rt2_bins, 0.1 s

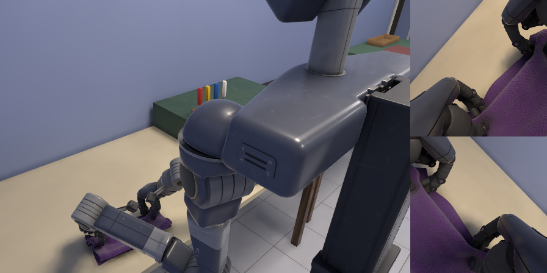R 460 82 804, 1 1 -100, 98 20 1, 11, tips 15 32 124, 25 58 126, 7 59 126, -10 40 62, -21 39 56. L 477 247 803, 1 0 -100, -92 38 -1, 10, tips 15 -32 124, 24 -57 126, 6 -57 125, -10 -40 62, -21 -39 56. Base. Camera -199 541 1538, 60 -64 -49, -71 -70 4

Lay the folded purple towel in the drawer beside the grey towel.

0 128 128 128 128 128 128 255 128 128 128 128 128 128 128 128 128 128 128 127 128 128 128 128 128 128 128 128 128 255 128 128 128 128 128 128 128 128 128 128 128 127 128 128 128 128 128 128
